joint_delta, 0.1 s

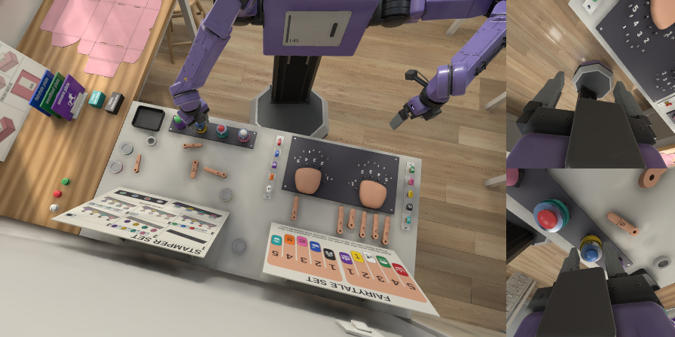R joints 147 -9 -32 125 -151 44 65, 380 -395 56, 0 0 -100, 71 -71 0, 47. L joints 155 72 36 124 74 108 -147, 400 308 165, 0 0 -100, 41 -91 0, 94. Torso joints 650. Base. Camera 826 -157 984, -29 -3 -96, -3 100 -3

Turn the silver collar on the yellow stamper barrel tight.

R500500500500500500500460 B500500500
